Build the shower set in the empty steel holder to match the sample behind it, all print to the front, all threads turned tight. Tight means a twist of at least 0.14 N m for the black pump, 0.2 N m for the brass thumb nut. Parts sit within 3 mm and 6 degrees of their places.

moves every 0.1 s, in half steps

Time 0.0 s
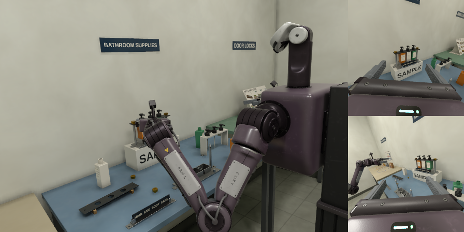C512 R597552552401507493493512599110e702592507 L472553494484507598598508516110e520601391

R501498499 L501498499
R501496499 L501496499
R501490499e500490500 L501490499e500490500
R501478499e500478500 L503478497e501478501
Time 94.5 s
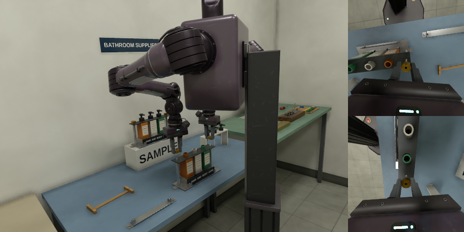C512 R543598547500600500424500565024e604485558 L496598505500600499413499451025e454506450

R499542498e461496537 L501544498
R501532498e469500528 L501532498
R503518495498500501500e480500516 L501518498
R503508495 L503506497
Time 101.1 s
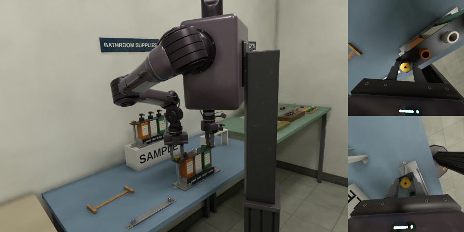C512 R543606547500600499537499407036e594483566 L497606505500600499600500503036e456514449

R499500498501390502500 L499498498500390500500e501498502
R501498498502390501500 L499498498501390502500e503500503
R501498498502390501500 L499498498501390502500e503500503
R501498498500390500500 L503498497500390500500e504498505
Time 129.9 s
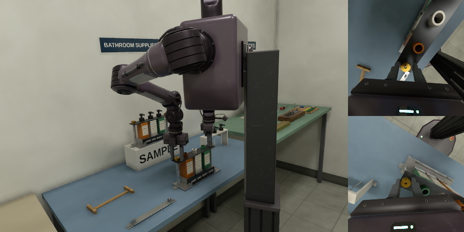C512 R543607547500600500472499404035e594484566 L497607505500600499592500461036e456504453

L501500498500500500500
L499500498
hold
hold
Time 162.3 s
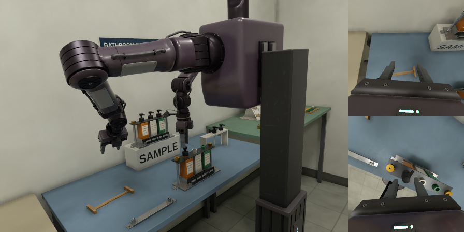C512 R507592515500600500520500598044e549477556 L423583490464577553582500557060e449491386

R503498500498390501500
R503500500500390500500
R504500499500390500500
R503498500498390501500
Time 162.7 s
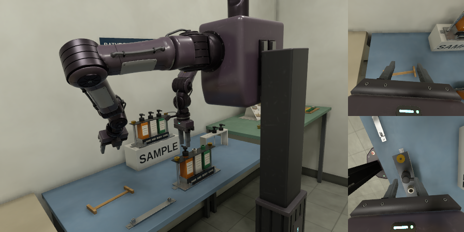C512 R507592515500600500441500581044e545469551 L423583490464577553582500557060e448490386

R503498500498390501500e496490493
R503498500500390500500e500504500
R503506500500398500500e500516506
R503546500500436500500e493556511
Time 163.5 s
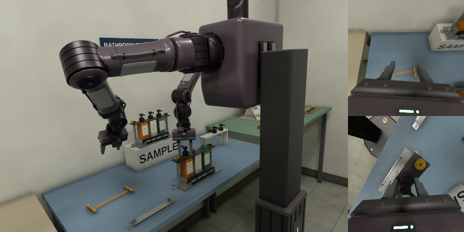C512 R507605516501600500401501513044e544482552 L423583490464577553582500557060e449491386

R502494499501500502482
hold
hold
R503500500
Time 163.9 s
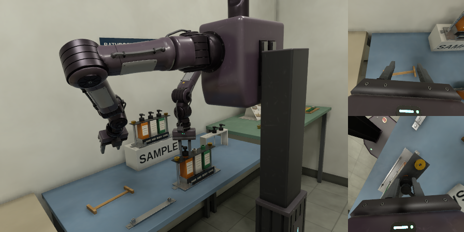C512 R507605515500600500401500513031e544481552 L423583490464577553582500557060e448490386

hold
hold
R503500500500500500493
R503500500500500500504
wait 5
R503500500500548500500e521542524
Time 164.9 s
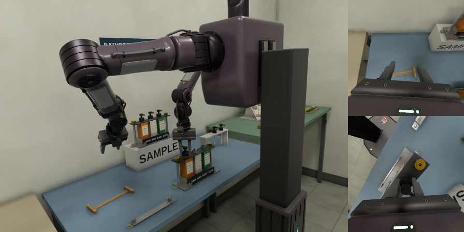C512 R507605515500600500401500513031e544481552 L423583490464577553582500557060e448490386

R503500500500594500500
R503500500498610501500
R503500500500610500500
R502500499500610500500
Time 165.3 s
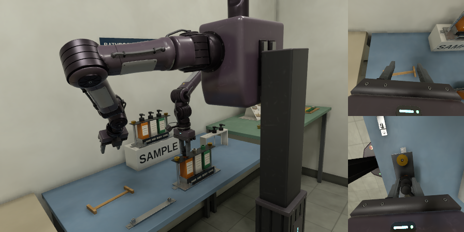C512 R507605515500600500446501584031e550492558 L423583490464577553582500557060e448490386

R502500499500610500500
R503500500500610500500
R503500500500610500500
R503500500500610500500e513528502
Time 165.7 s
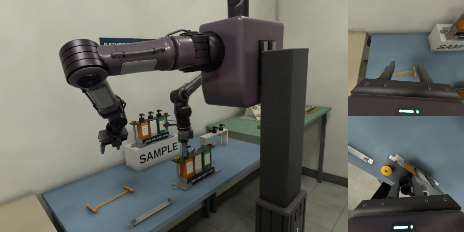C512 R507605515500600500515500599031e555501560 L423583490464577553582500557060e448490386

R503500500500612500500e507520499
R502500499500612500500
R503500497500610500500
R503500497500610500500
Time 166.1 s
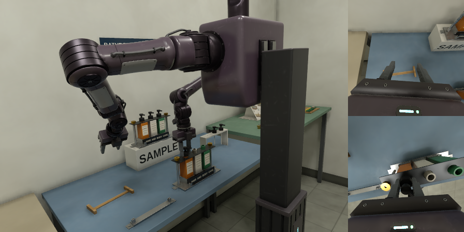C512 R507605515500600500584500554031e558506560 L423583490464577553582500557060e448490386

R502500499500610500500e512526498
R503500500500610500500e504514499
R503500500500610500500e497498500
R502500499500610500500e499502498
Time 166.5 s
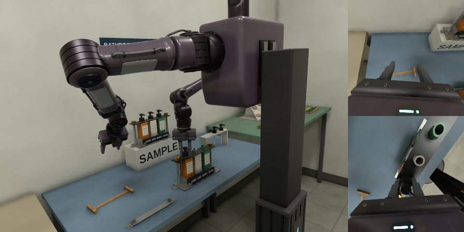C512 R507605515500600500593500464031e560509560 L423583490464577553582500557060e448491386

R502500499500610500500e496498498
R502500499500612500500e499504498
R502500499500612500500e499502498
R503500500500610500500e502504499
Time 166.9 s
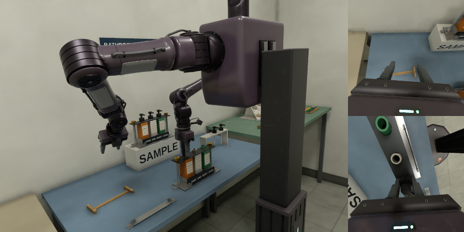C512 R507605515500600500536500407031e559510560 L423583490464577553582500557060e448490386

R503500500500610500500e500500500
R503500500500612500500e502506499
R502500499500604500513
R503500500500564500500
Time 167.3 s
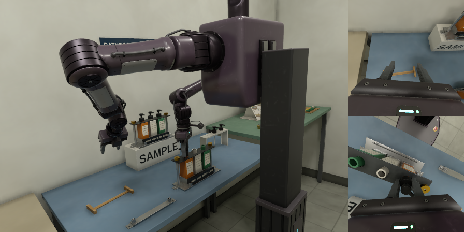C512 R507605515500600500461500408031e560512560 L423583490464577553582500557060e448490386

R503500500498522501500
hold
R502500499500500500500
hold
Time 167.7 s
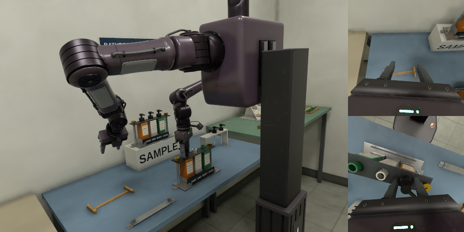C512 R507605515500600500457500410044e561513560 L423583490464577553582500557060e448490386

R503490500e494488502
R503450500e486448512
R504414499500492500500e480410517
R504436499500454500500e482422510
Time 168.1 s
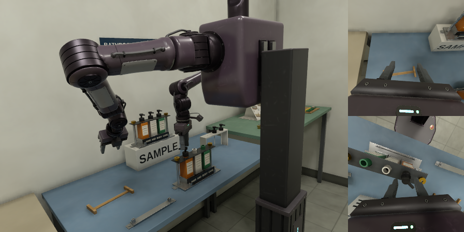C512 R507596515500600500459500409044e559502562 L423583490464577553582500557060e448490386

R504478499500416500500
R503498497500398500500
R503500500500394500500
R503500500500394500500e489472496
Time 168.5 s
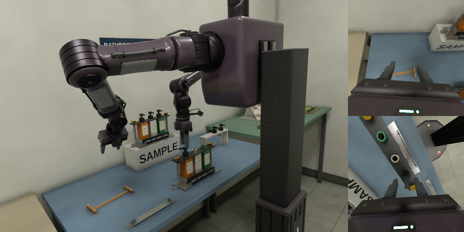C512 R507593515500600500538500407044e556495562 L423583490464577553582500557060e448490386

R503498500500394500500
R503498500500394500500
R503498500500394500500
R503498500498394501500
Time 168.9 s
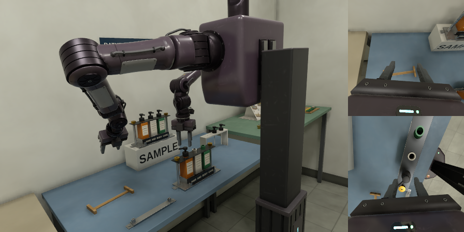C512 R507593515501600500589499454044e554489561 L423583490464577553582500557060e448490387

R503500500498394501500
R504500499500394500500
R504498499501394502500e483466486
R503498500500394500500
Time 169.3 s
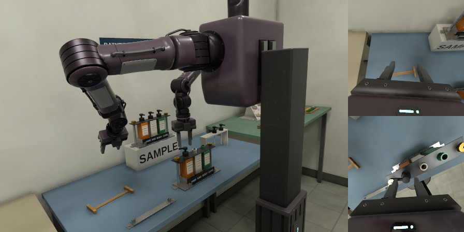C512 R507593515500600500595500532044e551483559 L423583490464577553582500557060e448490386

R503498500500394500500
R503498500498394501500
R503498500498394501500e485468482
R503498500500394500500
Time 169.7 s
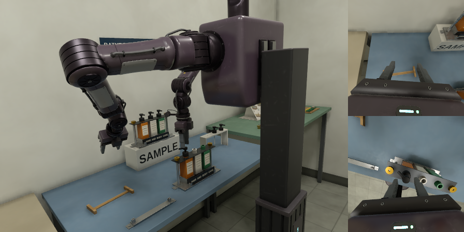C512 R507593515500600500533500594044e548476556 L423583490464577553582500557060e448490386

R504500499500394500500
R504500499500394500500e484466474
R503498500498394501500
R503498500498394501500e494486490
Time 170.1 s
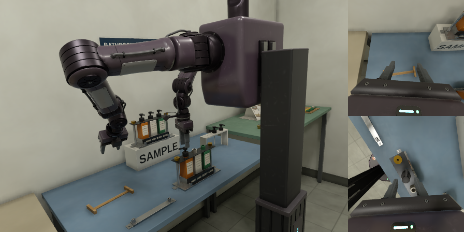C512 R507593515500600500454500589044e545468550 L423583490464577553582500557060e448491386

R503506500500402500500e497512503
R503548500500438500500e495560512
R503582500e496598517
R503562500e499572511
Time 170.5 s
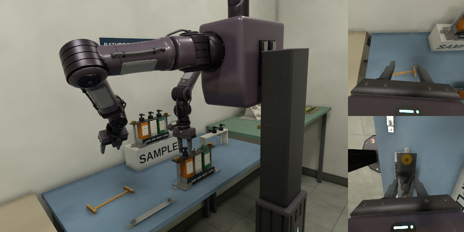C512 R507605515501600500425501566044e544480552 L423583490464577553582500557060e448490386

R503520500e501524504
Re500504500
R503498497501500502482
hold
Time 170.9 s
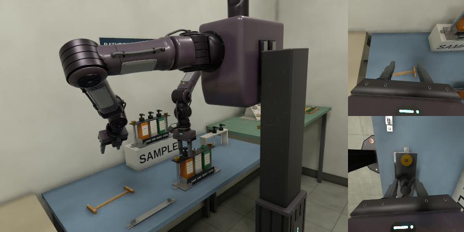C512 R507605515500600500425500566044e544483553 L423583490464577553582500557060e448490386

hold
hold
hold
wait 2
R504500499500500500493
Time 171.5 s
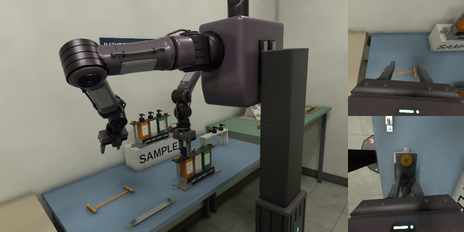C512 R507605515500600500425500566031e544483553 L423583490464577553582500557060e448490386

R504500499500500500504
hold
hold
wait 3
R503500500497542500500e520536520
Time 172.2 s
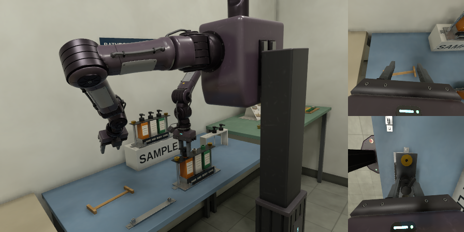C512 R507605515500600500425500566031e544483553 L423583490464577553582500557060e448490386

R503500500498586501500
R504500502500602500500
R503500500500602500500
R503500500500602500500
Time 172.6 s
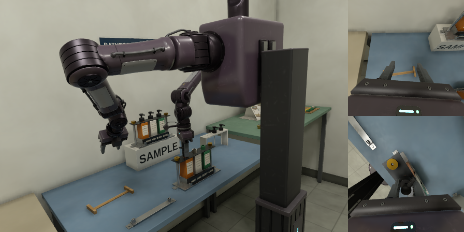C512 R507605515500600500485500599031e550492558 L423583490464577553582500557060e448490386

R503500500500600500500
R503500500500602500500
R503500500500602500500
R503500500500602500500
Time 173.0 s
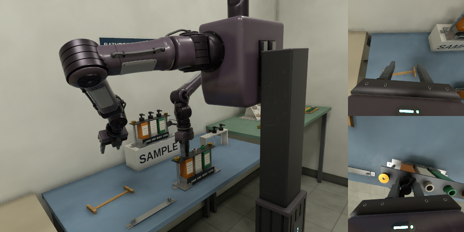C512 R507606515500600500558500581031e554500560 L423583490464577553582500557060e448490386

R502500499500602500500e508522501
R502500499500600500500
R502500499500600500500e508520501
R502500499500602500500
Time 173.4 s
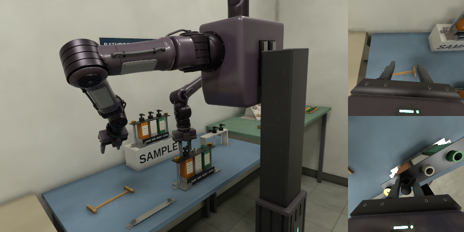C512 R507606515501600500596499527031e557505560 L423583490464577553582500557060e448490386

R502500499500602500500
R502500499498602501500
R503500500500602503500e510516499
R503500500500602500500e499500498
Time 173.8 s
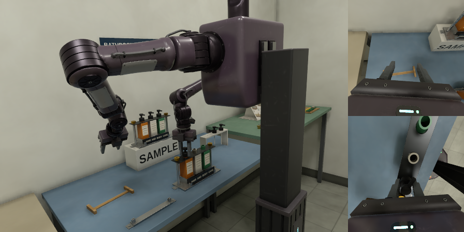C512 R507606515500600500583500444031e560511560 L423583490464577553582500557060e448490386

R502500499500602500500e496498498
R502500499500600500500e499502498
R502500499500600500500e499502498
R502500499500602500500e499502498
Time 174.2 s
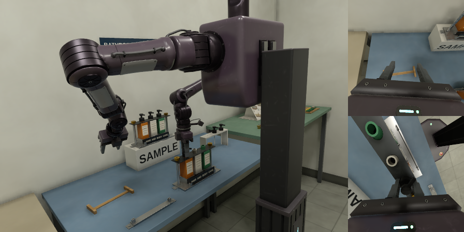C512 R507606515500600500521500402031e560511560 L423583490464577553582500557060e448490386

R502500499500598500500e497496500
R501500502500576500500
R501500502500548500500
R503498500500524500500
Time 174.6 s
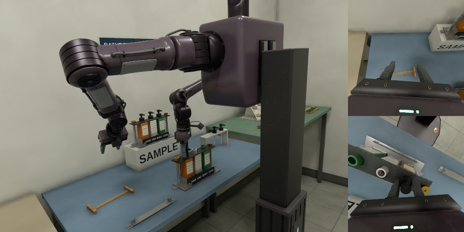C512 R507606515500600500466500406032e560511560 L423583490464577553582500557060e448490386

hold
hold
R506498498500502500500
hold
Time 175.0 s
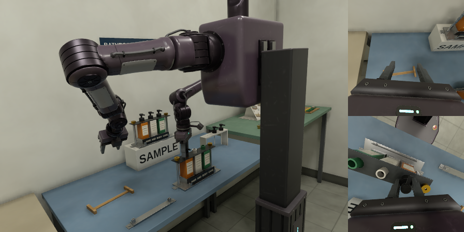C512 R507606515500600500463500407031e560511560 L423583490464577553582500557060e448490386

R504498499500502500513
hold
hold
hold
